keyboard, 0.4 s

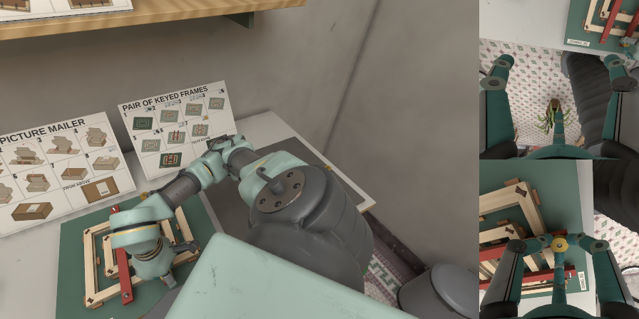R -189 613 208, 0 100 0, -29 0 -96, 24, tips 0 -19 147, 17 10 147, -17 10 147. L -415 339 13, 0 100 0, 42 0 91, 142, tips 0 82 147, 71 -41 147, -71 -41 147. Base. Head -65 44. Camera 684, 0 70 72, 100 0 0

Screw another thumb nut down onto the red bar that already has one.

R> q31 z8 thumb 0 -10 2 index 11 7 3 middle -12 7 4
